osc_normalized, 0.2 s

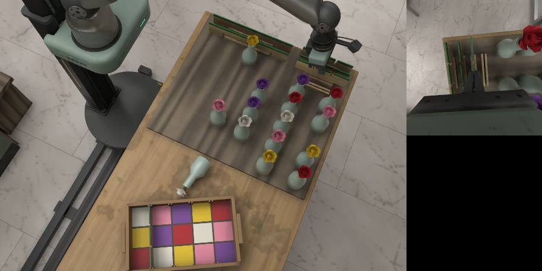R 754 154 937, 28 -1 -96, -2 -100 1, 2. Base. Camera 665 -517 1946, -14 30 -94, 91 42 0

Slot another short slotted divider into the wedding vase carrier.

[-0.009, -0.046, 0.272, 0.001, -0.004, -0.069, 1.00, 0.000, 0.000, 0.000]
